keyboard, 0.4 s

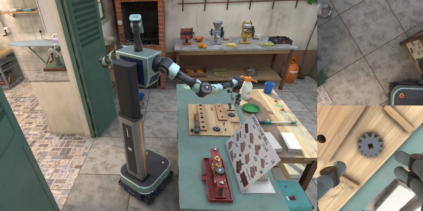R 589 995 1528, 0 100 0, 81 0 59, 65, tips 0 -41 146, 12 40 147, -12 40 147. L -268 846 2270, 26 90 35, 80 0 -60, 126, tips 0 75 145, 12 -74 147, -12 -74 147. Base. Camera 1100, -2 53 85, 100 4 0

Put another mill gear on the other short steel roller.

R> r1 B 3 1 0.3
